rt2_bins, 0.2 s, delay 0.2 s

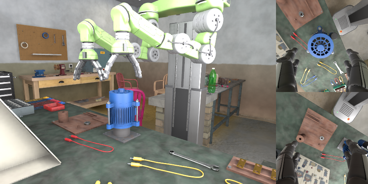R 522 -245 253, 0 0 -100, -50 87 0, 126, tips 18 -74 147, 18 74 147, -18 74 147, -18 -74 147. L 520 6 283, 0 0 -100, -87 50 0, 126, tips 18 74 147, 18 -74 147, -18 -74 147, -18 74 147. Base. Camera 1075 570 356, -75 -64 -18, -65 76 1

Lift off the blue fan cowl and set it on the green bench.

0 129 127 127 129 128 128 0 128 128 128 128 128 128 128 128 128 128 128 128 129 127 128 128 128 128 0 128 128 128 128 128 128 128 128 128 128 128 128 128 128 128
